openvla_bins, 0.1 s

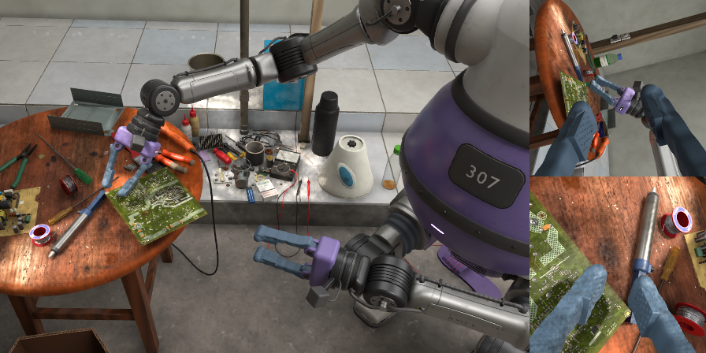R -316 20 1081, -46 88 9, -88 -47 1, 21. L -1 116 853, -94 -26 23, 3 -72 -69, 40. Camera 835, 3 -73 -69

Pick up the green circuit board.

138 128 128 133 117 136 54 128 128 128 128 128 128 99
